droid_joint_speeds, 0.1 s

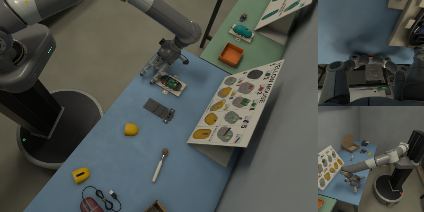R joints -50 76 -54 65 25 109 67, 580 295 8, -41 3 -91, -25 -96 8, 7, tips 0 -17 158, 30 119 162, 0 13 160, -30 117 164. Torso joints 747. Camera 660 -359 861, -2 44 -90, 97 22 9

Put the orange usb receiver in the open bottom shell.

[0.00, 0.00, 0.00, 0.00, 0.00, 0.00, 0.00, 1.00, 0.000, 0.000, 0.000, 0.000, -0.016, 0.004, 0.000, 0.000, 0.000, 0.000, -0.047, 0.032, 0.000]
